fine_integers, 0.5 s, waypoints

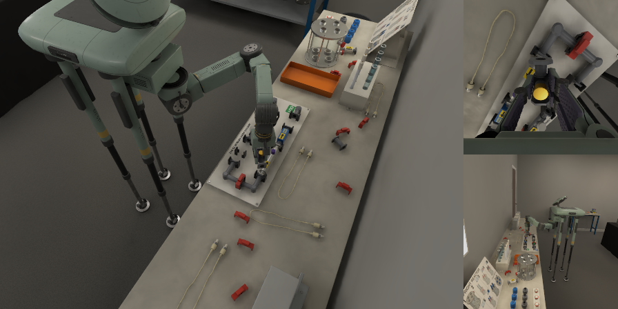R 621 -38 120, 1 0 -100, -87 -49 -1, 24. Base. Camera 805 -709 1080, -25 53 -81, 91 41 -1
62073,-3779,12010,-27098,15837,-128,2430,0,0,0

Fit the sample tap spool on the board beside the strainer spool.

51966,4497,9744,-21796,22585,-19,0,-1,5,0
